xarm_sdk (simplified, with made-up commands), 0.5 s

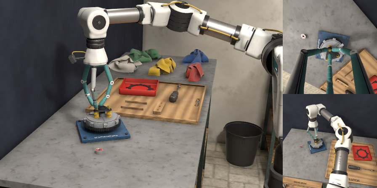R 676 27 114, 0 0 -100, 15 -99 0, 16, tips 0 -15 200, 12 7 200, -12 7 199. Base. Camera 274 1241 609, 18 -92 -34, -98 -20 2
arm.set_servo_cartesian([676.4, 27.2, 114.4, -179.9, 0.2, 8.4])
arm.set_gripper_position(78)
arm.move_thumb(0.0, -14.6, 199.8)
arm.move_index(12.4, 7.3, 199.6)
arm.move_middle(-12.3, 7.2, 199.5)
base.move(0.0, 0.0, 0.0)

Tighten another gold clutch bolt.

arm.set_servo_cartesian([676.2, 28.0, 107.3, -180.0, -0.3, 77.6])
arm.set_gripper_position(77)
arm.move_index(11.7, 7.4, 199.5)
arm.move_middle(-12.6, 6.5, 199.4)
